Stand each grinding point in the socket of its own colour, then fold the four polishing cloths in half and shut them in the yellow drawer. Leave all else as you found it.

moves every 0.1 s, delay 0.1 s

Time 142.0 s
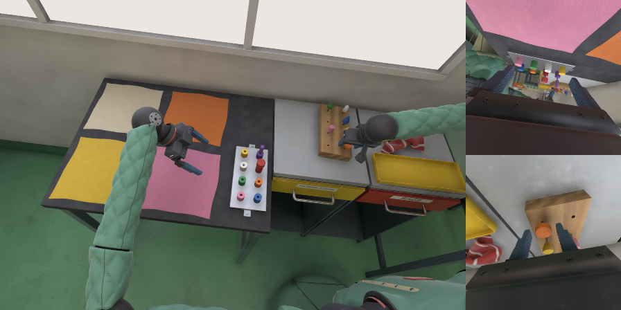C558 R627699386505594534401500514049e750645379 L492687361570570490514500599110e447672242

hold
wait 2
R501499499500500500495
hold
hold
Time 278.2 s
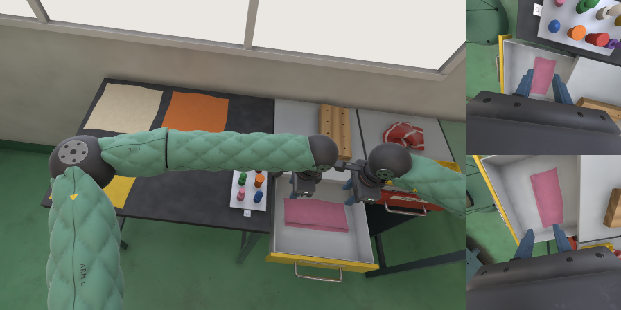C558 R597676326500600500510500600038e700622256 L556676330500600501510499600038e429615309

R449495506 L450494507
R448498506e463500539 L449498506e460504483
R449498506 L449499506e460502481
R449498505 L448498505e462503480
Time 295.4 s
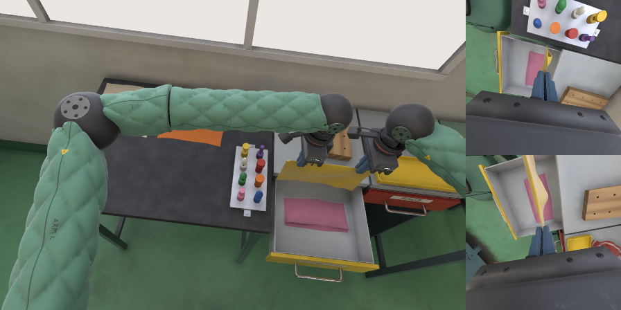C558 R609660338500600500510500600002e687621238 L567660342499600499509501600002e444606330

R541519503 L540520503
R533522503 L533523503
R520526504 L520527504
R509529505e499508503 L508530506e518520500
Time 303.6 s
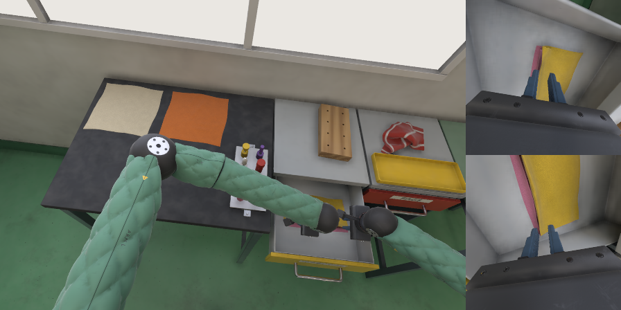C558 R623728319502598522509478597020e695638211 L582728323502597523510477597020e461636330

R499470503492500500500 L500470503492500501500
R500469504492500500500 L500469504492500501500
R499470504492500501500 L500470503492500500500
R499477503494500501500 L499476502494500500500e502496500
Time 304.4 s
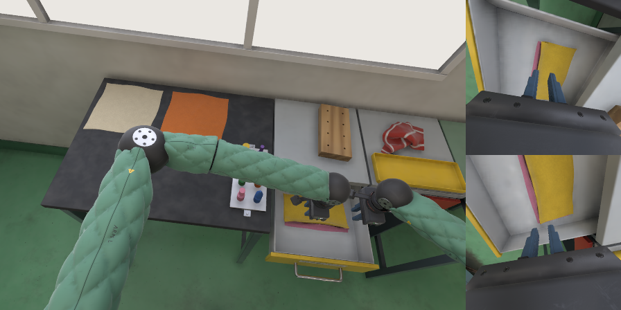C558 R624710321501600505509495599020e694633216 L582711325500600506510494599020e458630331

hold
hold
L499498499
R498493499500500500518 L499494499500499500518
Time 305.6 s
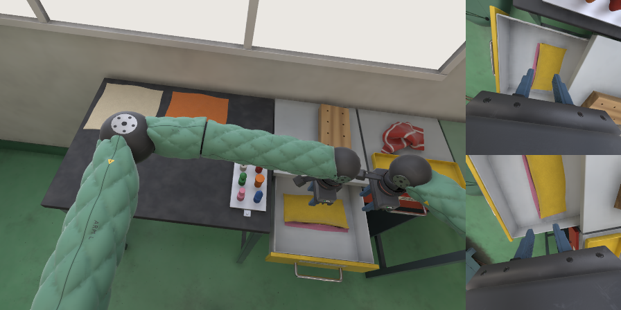C558 R616684325499600501510499599038e692628224 L574684329500600501510499600038e448618332

R455477518 L455477518
R454479519 L455479519e462490498
R456481520e478498548 L456482519
R459487523e477499546 L458486522
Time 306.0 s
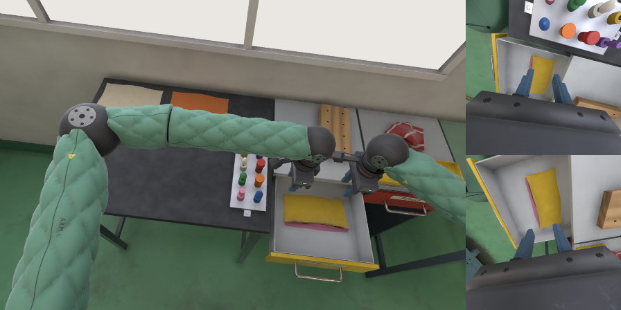C558 R598676334500600500510500599038e685627242 L556677338501600500510499600038e430613331

R459491529e474499548 L459491528
R460497532e470502550 L460497532
R460499533e468504548 L460501533
R461498533e467504546 L460498533
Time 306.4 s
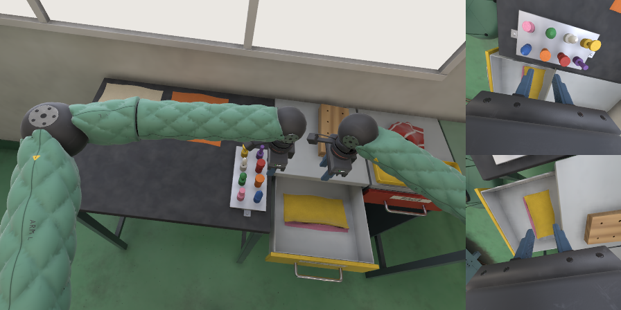C558 R584675345500600499510501599038e677626257 L542675349500600500510500600038e418612329

R460497533e465501544 L460496533
R460500532e463506543 L460501531
R460496534e461501542 L460495534e480504495
R461501532 L460500532
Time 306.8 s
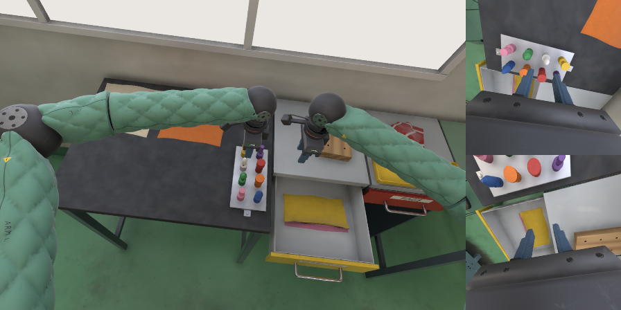C558 R566674361500600499510501599038e660626278 L523674365500600500510500600038e403612326

R461499533 L460499533
R460497534 L461496533
R461499533 L461499533e488504496
R461499533 L460499533
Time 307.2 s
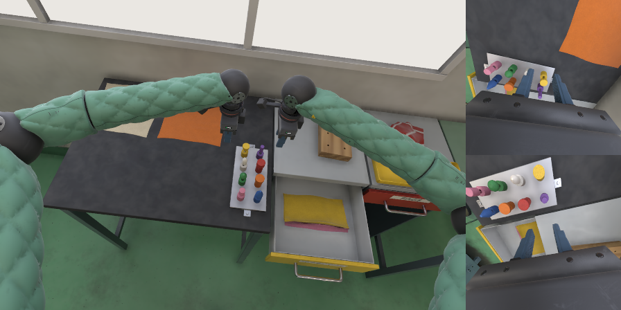C558 R550674376500600499510501599038e644626292 L507675379500600500510500600038e394614322

R461498533 L460498533
R461498532 L461498532
R461499532 L462498532e495503498
R462499533 L461499533
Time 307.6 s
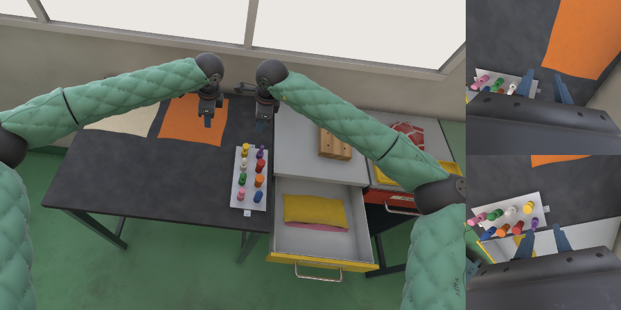C558 R533674390500600499510501599038e626625304 L491675394500600500510500600038e387615320

R462499534 L461498534
R463502533 L463502532
R464506534 L464506533
R467511533 L466512533e509511505
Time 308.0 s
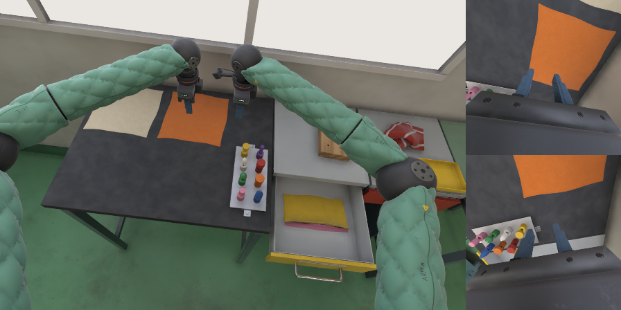C558 R517676405500600499510501599038e605625313 L475676408501600500510500600038e384617318

R468514533 L468514534e514511507
R471517531e435511513 L471516531e517514508
R474520528 L473518527e516517509
R481520522 L480520521e516516508
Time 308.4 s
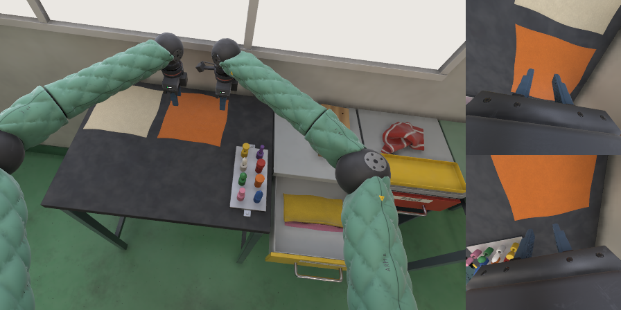C558 R504683419500600499510501599038e583627318 L462683422500600500510500600038e385620319

R489529511 L488528511e517519509
R498528503 L498527503
R502520500 L501519500
R502511498 L502510499
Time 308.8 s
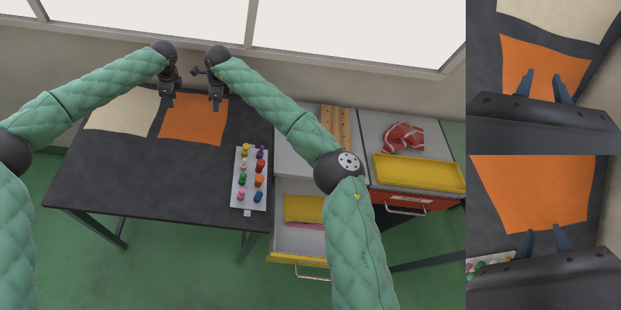C558 R501694422500600499510501599038e577633318 L458694426500600500510500600038e386625320

L501504498
hold
R500498499
hold
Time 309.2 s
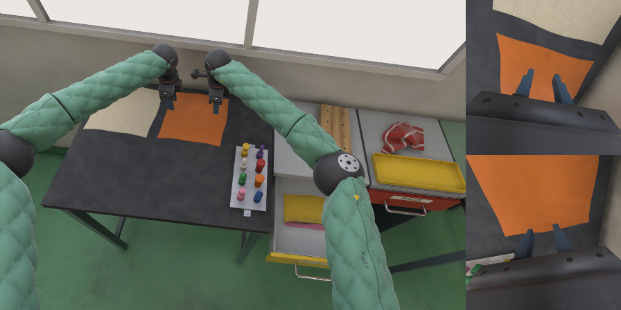C558 R501696422500600500510500599038e576634318 L458696425500600500510500600038e386626320

hold
hold
R502498497 L503498498
R503498497
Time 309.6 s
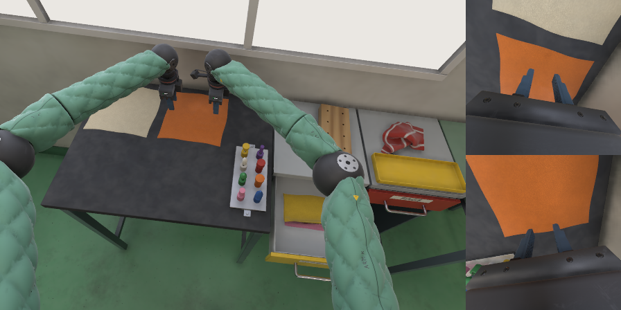C558 R501696422500600500510500599038e577634318 L459696425500600500510500600038e387626320

hold
hold
hold
R501503498 L501503500
R501510498 L502509501
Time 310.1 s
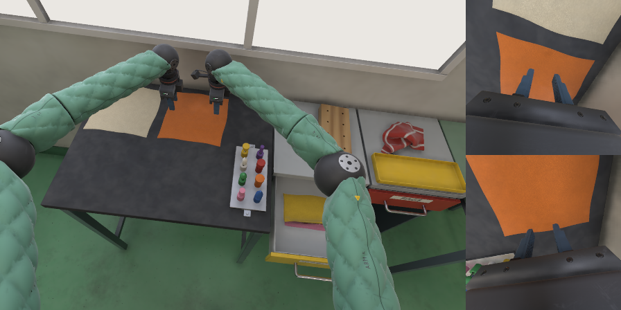C558 R502696422500600500510500599038e577634318 L459696425500600500510500600038e387626320

R501518498 L503517502
R501523497 L503522503499500501500
R501523497 L502523502
R501518498 L502519501
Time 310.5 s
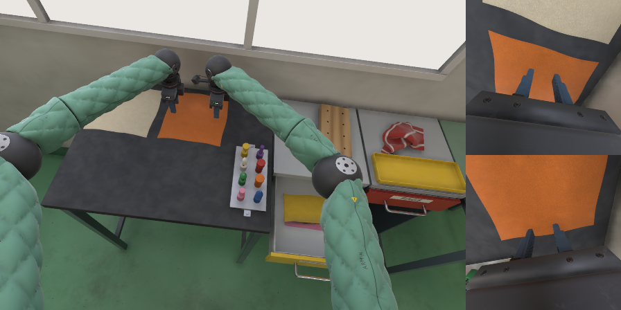C558 R502704422500600500510500599038e577639318 L460704427500600499510501600038e390631321

R501513498 L501514500
R500511497 L501511498e515511505
R501509498 L501508498e514509504
R501505499 L501504499e515509506
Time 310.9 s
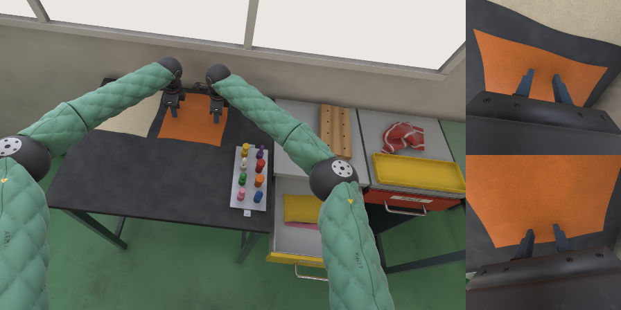C558 R502711421500600500510500599038e576642318 L460711427499600499510501600038e391633322

R501502499 L501502499e514509505
hold
hold
R501497498
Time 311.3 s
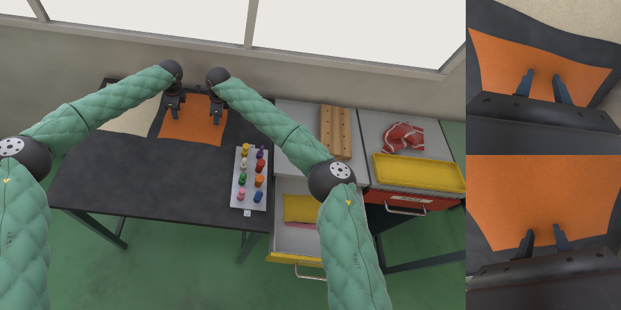C558 R502712422500600500510500599038e576643318 L460712427500600499510501600038e391634322

L500498499
hold
R501499499 L501499499
R501501499 L501500498
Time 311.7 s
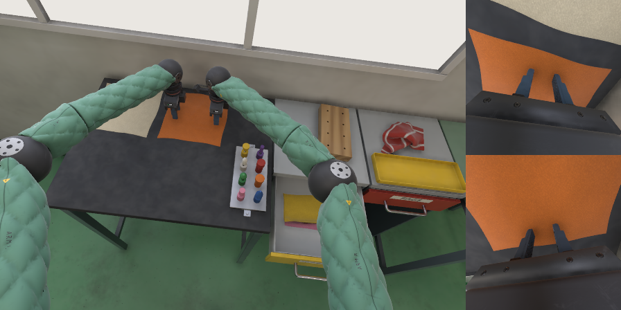C558 R502712421500600500510500599038e576643318 L460712427500600499510501600038e391634322

R501501498 L501501498
R501501498 L500501499
R501501498 L500501499
R500502498 L501502499
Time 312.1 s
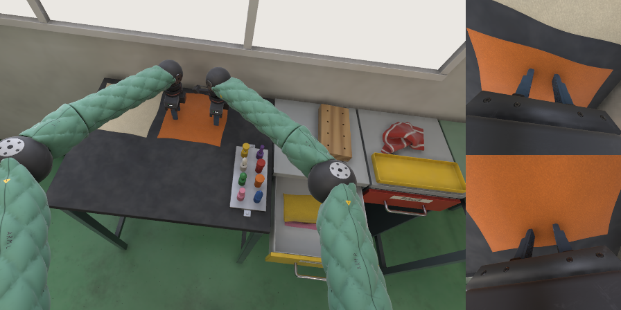C558 R502713421500600500510500599038e576643317 L460713427500600499510501600038e391634322

R501503498500500500492 L500502499500500500493
hold
R501502498 L501501499
R501502499
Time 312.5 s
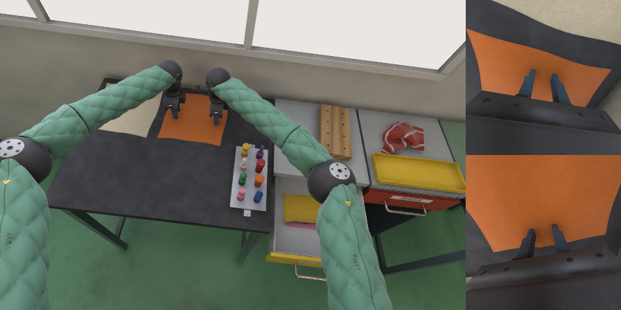C558 R502713421500600500510500599031e575643317 L460713427500600500510500600032e392634322

R501502499500500500494 L501502498500500500493
hold
L500501498
R501501498
